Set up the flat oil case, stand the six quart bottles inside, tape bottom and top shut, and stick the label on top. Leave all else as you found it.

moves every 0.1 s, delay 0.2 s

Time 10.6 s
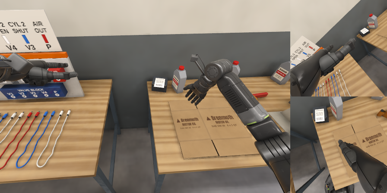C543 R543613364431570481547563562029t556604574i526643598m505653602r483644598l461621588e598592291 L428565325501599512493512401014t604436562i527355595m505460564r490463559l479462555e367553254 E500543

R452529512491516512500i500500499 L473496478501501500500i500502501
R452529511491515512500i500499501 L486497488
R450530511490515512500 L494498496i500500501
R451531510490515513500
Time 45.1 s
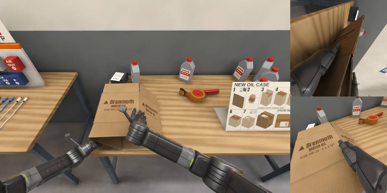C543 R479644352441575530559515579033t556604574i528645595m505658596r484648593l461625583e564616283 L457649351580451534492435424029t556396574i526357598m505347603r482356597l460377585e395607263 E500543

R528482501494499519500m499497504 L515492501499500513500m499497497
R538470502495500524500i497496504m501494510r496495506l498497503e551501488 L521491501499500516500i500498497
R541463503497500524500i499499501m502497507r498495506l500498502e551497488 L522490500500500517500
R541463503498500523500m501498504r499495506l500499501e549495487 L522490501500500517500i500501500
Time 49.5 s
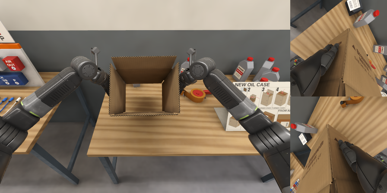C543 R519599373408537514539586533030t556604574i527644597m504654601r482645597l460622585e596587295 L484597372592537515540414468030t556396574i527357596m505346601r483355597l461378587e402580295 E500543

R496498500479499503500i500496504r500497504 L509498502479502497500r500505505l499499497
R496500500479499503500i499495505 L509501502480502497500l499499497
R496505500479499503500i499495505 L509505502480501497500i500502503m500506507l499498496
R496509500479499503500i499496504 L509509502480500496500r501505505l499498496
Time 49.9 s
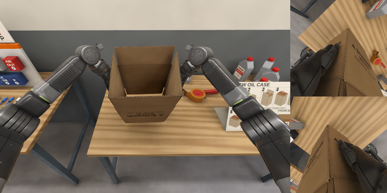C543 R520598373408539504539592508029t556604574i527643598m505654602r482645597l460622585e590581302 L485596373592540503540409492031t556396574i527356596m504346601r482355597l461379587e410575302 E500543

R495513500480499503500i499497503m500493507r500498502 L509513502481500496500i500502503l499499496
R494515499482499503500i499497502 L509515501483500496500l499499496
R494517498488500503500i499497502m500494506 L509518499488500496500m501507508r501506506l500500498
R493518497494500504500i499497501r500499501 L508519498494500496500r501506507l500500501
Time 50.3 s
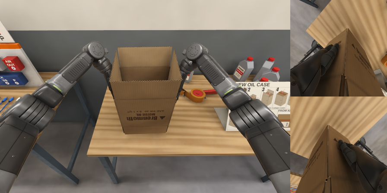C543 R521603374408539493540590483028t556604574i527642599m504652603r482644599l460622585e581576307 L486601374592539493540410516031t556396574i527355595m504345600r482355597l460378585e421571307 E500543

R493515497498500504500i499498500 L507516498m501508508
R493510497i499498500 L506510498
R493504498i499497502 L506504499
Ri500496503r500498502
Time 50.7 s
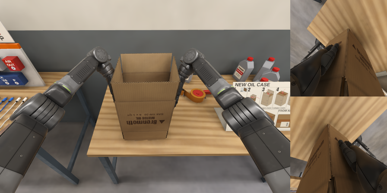C543 R521610374408538490539589476030t556604574i527644595m505654601r482645598l460622585e576575308 L486608373592538489540411523031t556396574i527356596m505346601r483355597l460377585e427572309 E500543

L507498499
Ri500497502 Lm500508508
Ri500497503 L507497498
R494498497i500497504 L506498498499499496500
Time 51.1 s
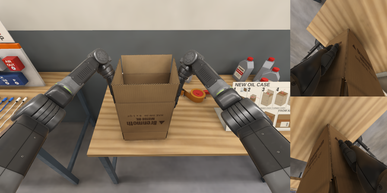C543 R521611374408538490539589476030t556604574i527643595m505654601r483645597l460622585e576576308 L486610374592538489540411523030t556396574i527356597m505346601r483355597l460378585e427573309 E500543

R495500497499500503500m499492509 L505500499r500507507
R499500498t500500501i500497505 L501500499m500508509
R505497498r499498502 L494498499m500508509
R510486496502501503500i500497505r499498502 L488487498503498497500e483497497
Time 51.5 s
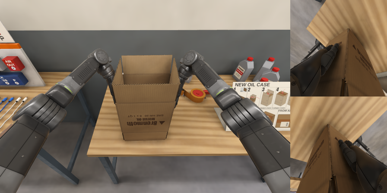C543 R521612374408538489540589475030t556604574i527643595m505654601r483645597l460622585e575576308 L486610374592538488540411524030t556396574i527357597m504347602r482356598l460378586e428572309 E500543

R514470494505501503500t501500500i499496504r499500500 L486471496506498498500i500500499m500505505
R514453493509500502500t500500499i500500501m499493506r500501499e528492494 L486453494509499498500i500499499m500505504
R510442493511500501500i500503497m500502497 L490442492510500499500m500497497r500495496
R506436493511500501500t497501500m500506493r501501499 L494436492511500499500i500499499m500493493r500494494
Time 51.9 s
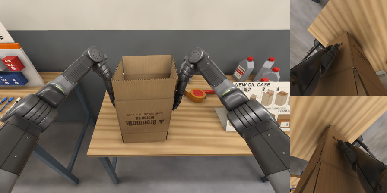C543 R525605373407536491537590479025t557604575i526639601m504647609r482644599l460622585e580576307 L482604373593537491538410520026t556396574i527358598m504354609r483361604l460378586e422572308 E500543

R503434493512500501500t494502501m501508492 L497434492512499500500m500493493
R501434493513499500500t498501501 L498435491512498500500m500496496r500498497
R498433492513498500500t501500500 L500434489513498500500r500497497
R491440492511498500500 L508440489511499499500
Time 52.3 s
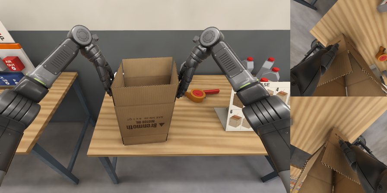C543 R527582371407537497537593493028t553605575i527643597m504653603r483645598l460622585e588571306 L480581371593537497537407506029t556396574i527356597m504348603r483358601l460378586e413566306 E500543

R480451493508498500500e495472507 L519450490508499500500r500497496
R468469494t501499500e490476507 L531469494504500501500e516483509
R463491496502500499500e485486508 L538491497502500502500r500500499e521490510
R461510497501500498500 L540510500501500502500m500499499e522499509
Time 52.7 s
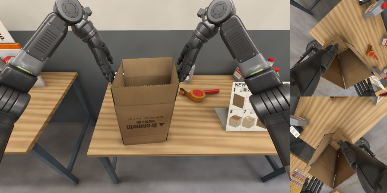C543 R522561369407538500537592507029t555604574i527643597m505654602r483645598l460622585e589562308 L484559368593537504538407495030t556396574i527356597m504346602r483355597l460378586e411557307 E500543

R462522498500500497500 L538522500500500502500m500501501r500502503
R466532498500500497500m499496505 L533533500500500503500r500502503
R474541498499500496500t500501500 L525541500500500504500m501503504r501503504
R483546499499500495500m496495506 L516545501500499505500m501504504r500501501
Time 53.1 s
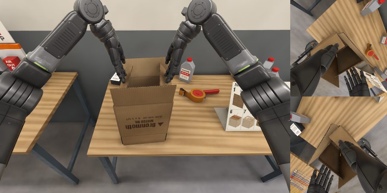C543 R509564369409542501542590508032t556603574i527644597m507658597r483645597l460622585e583558311 L497563368591542505542410494032t556396574i527356597m503343598r482354596l460378586e419555310 E500543

R493548500500501493500m498494507 L507547500499499507500
R503548501500501493500m501494507 L497545500499499507500m497503503
R513540500500501493500m501497503 L488540500499499507500
R517530499500501495500m501500501 L484531499500499506500m499498496
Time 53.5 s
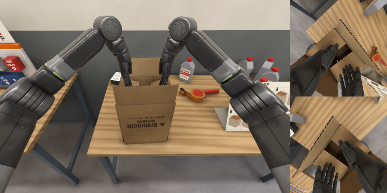C543 R504580369414551501551585507028t556604574i527643597m503651605r483645597l460622585e578563311 L502579369586551505551414494028t556396574i527356597m505350606r482355598l460378586e424560311 E500543

R517521499500500496500m501501499 L484521498500499504500m499496494
R513513499500500497500r499502498 L488513498500500503500m499495492r500499498
R509507499m501504495 L491507499m499494491
R506504499i500501499m501503497r499503497 Lm499494491r500498497
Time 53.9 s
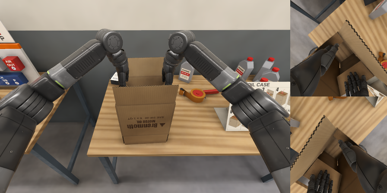C543 R509590369418557501557582507026t556604574i527643598m504648608r483643600l460622585e581568309 L497589368582557506557418495027t556396574i527357597m504352609r483357600l460378586e422564310 E500543

Rm501504496r499503497 Lm500492488r500498498
Rm501505495r499502497 L497502499m500492489
Rm501505494r499501499 Lm500491489
Rm500505494r499502497 L495501499m500492491
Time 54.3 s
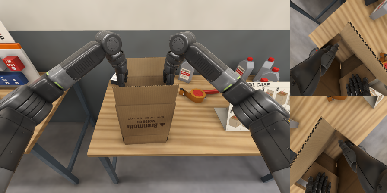C543 R510591369418558501558581507027t556604574i527643597m505649607r483645598l460622585e582569309 L497590368582557505558418495028t556396574i527356597m504350604r482355597l460378586e421565309 E500543

Rr500500499 Lm500491488r500501501
R505502500m500507492 Lm500495494
Rm500507492r500499500 Lm500492490
Rm500507491r500499500 Lm500496496
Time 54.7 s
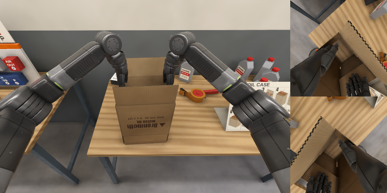C543 R509591369418558501558581507028t556604574i527643597m505650606r482643600l460622585e582569309 L497590368582557505557418495030t556396574i527356597m504346600r482355597l460378586e421565309 E500543

Rr500503496
Rm500506492 L495501499m501498498
Lm501498497
Lm501496496
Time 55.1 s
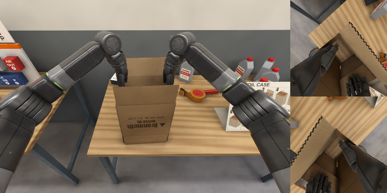C543 R510592369418558501557582507029t556604574i527643597m505653603r483640603l460622585e582569309 L497590368582557506557418495030t556396574i527356597m504346600r482356598l460378586e421565309 E500543

Lm500497497
Rm499505493
R506502499m499505494 L497501500
R504499499500500500500 L499499500500500500500m500496495
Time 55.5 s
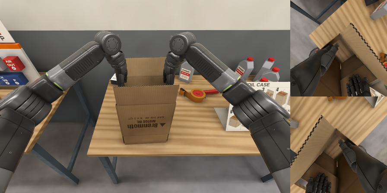C543 R510592369418557501557582507030t556604574i527643597m505654601r483641602l460622585e582569309 L496590368582558506558419495030t556396574i527356597m505346601r482356598l460378586e421565309 E500543

R499494499500500502500 L503494499500500498500m500496495
R493482499500500505500m499505493 L509482499500500495500m500496494
R487466498500500509500m500504494e495489504 L514466498500500491500m500497496e504489503
R488451498500499512500e496483505 L512451498500501487500m500497496
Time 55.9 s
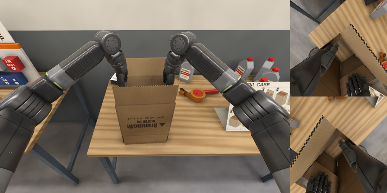C543 R509590369417556501556583507031t556604574i527643597m504656600r483642602l460622585e582569308 L497589368583556506556417495030t556396574i527356597m504346601r482356598l460378586e421565309 E500543

R495442500500499514500 L504441496501502486500m500499498
R501437503501499513500 L498437493501502488500m500502502
R503436507503499510500m500499501 L496435489501502491500m500503504
R500436513506499506500m501498502 L500437483501504494500
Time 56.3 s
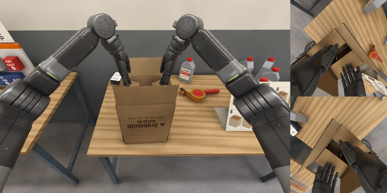C543 R505572369409542501542591507031t556604574i527643597m504657597r483642602l460622585e581564310 L501570368591542505542410494031t556396574i527356597m504344598r482356598l460378586e421560310 E500543

R497438519508499504500 L503439476502505496500
R492449528511499504500 L507449466503506498500
R487466539516499505500m500501498 L510464453503508498500e494489498
R484486548519499506500m500501498 L513482444504510497500e489503496
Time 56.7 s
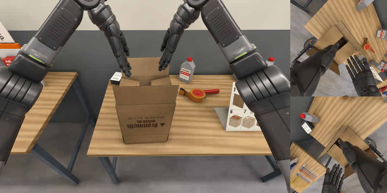C543 R505548375406534502534593515029t556604574i527643597m505653603r483642602l460622585e577552312 L501547361594535501535407491030t556396574i527356597m504346602r482356598l460378586e421551310 E500543

R481500556521499507500m500501498 L514497439504512496500e486512495
R482507555521499506500m500503497 L514505441504512496500
R485510548519500506500 L513508446503510497500
R490507533514500504500 L510505459502507498500
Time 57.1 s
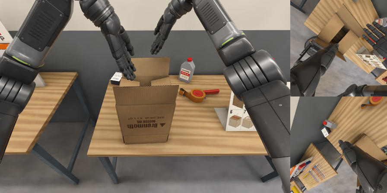C543 R499543394403525507526589538028t556604574i527643597m505651606r483642602l460622585e566543314 L506541340594532491530406481030t556396574i527356597m504346602r482356598l460378586e417550310 E500543

R496504516508501502500 L506502477501504499500
Rm500502497
hold
hold
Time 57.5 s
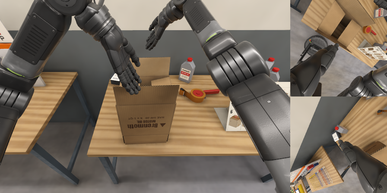C543 R495544406402520509522583552029t556604574i527643597m505653603r483642602l460622585e554538313 L509542327594530485526406477030t556396574i527356597m504346602r482356598l460378586e415554308 E500543

Rm500501498
Rm500502497
hold
R500500496m500503496
hold
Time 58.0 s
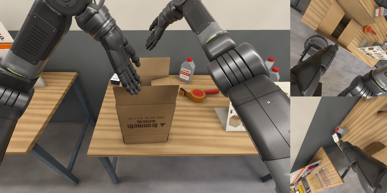C543 R495545406403520510522583552028t556604574i527643597m505651605r483642602l460622585e554539313 L509543327594530484526406477030t556396574i527356597m504346602r482356598l460378586e415554308 E500543

hold
hold
hold
R496500493500499500500 L504504496500499500500
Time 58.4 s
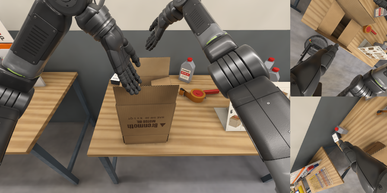C543 R495545406403520510522583552028t556604574i527643597m505651605r483642602l460622585e555540314 L509543327594530484526406477030t556396574i527356597m504346602r482356598l460378586e415554308 E500543

R493504490 L508510493500498500500
R493518489500499499500 L508523494500498501500
R497528490 L505532499
R499526483500499500500e525534499 L502531510
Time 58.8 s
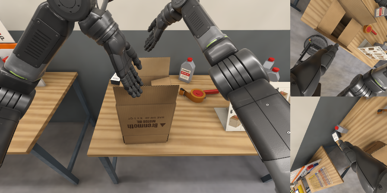C543 R493546404403520509522583552028t556604574i527643597m505651606r483642602l460622585e556542314 L511545325594530485526406477030t556396574i527356597m504346602r482356598l460378586e416555308 E500543

R501515475 L501521519
R501505466 L500510525
R502501462 L501505525
R501503461 L500505526
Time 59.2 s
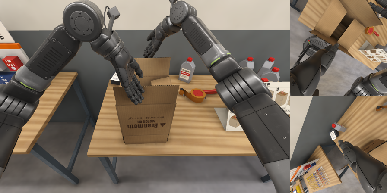C543 R493555397403521509522582552028t556604574i527643597m505651606r483642602l461622585e565554314 L511555330594530486527406478030t556396574i526356597m504346602r482356598l460378586e415562307 E500543

R501508463l498500500 L500509527
R500514466 L500513528
R500519469l496499501e521519491 L500516527i508498498
R500523473499500500500e519519490 L500519523i509498497
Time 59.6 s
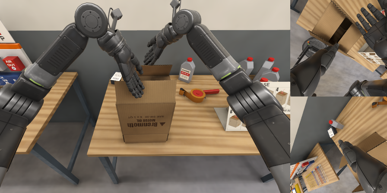C543 R493557384403521509522582553028t556604574i527643597m505651606r483642602l463623585e576563312 L511558340594531486528406478029t556396574i521359599m504346602r482356598l460378586e417562309 E500543

R500526477l495499501 L500520519i510498497
R500524482l494499500 L500521515502500499500i507497496
R500520488 L501519512i500499499
R500509495l493500499 L501510506i497500501m505498498
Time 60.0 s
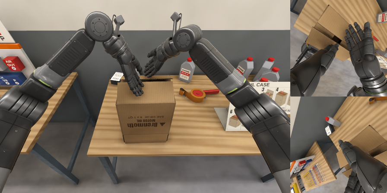C543 R493565374403521508522581554028t556604574i527643597m505651606r483642602l464623585e584571308 L511565349594532486528407479029t556396574i530357596m499348604r482356598l460378586e419564309 E500543

R500497502r496504495l494500500 L501498498m505497497
R500477510r495504494l496500499 L501480489m506497496
R501461516r495504494 L499465483m507497496
R508452517r499500500 L491457481m506497496
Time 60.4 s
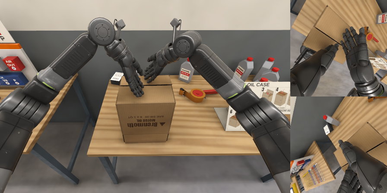C543 R493567373403521508522582553028t556604574i527643597m505651606r484642601l458622586e585574307 L511567350594531487528407478029t556396574i527356597m501348604r482356598l460378586e419566309 E500543

R518453514r501499500l499501499 L481457483
R536461509l499500501 L464464488m499500500
R549470505r501500500l503501500 L452472492m497501502
R551480502r500505494l504500500 L450480495m497501502
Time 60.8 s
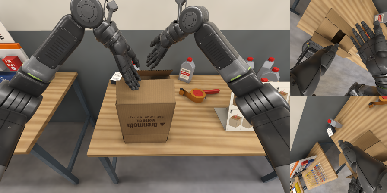C543 R497551379403521508522582552028t556604574i527643597m505651606r482641603l456622585e581564310 L507552344594531487527407477031t556396574i527356597m508345600r482356598l460378586e417560308 E500543

R540485501l503502498 L461486496m498501501
R523492500l501502498 L478492498
R509496500 L491496499
Rl500501498
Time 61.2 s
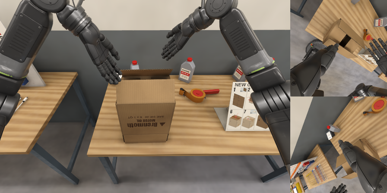C543 R515544381403521508522582552028t556604574i527643597m505651606r483642602l460623586e589559308 L490545343594530487527406477030t556396574i527356597m505347602r482356598l460378586e407557304 E500543

hold
hold
Rl500501499 L501499498
hold
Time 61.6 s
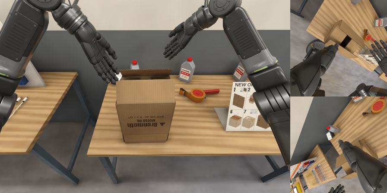C543 R516544381403521508522582552028t556604574i527643597m505651606r483642602l460622586e590559308 L489545343594530486527406477030t556396574i527356597m504347602r482356598l460378586e406557304 E500543

R500498499 L501499498
Rl500501498
hold
hold
Rl500501499
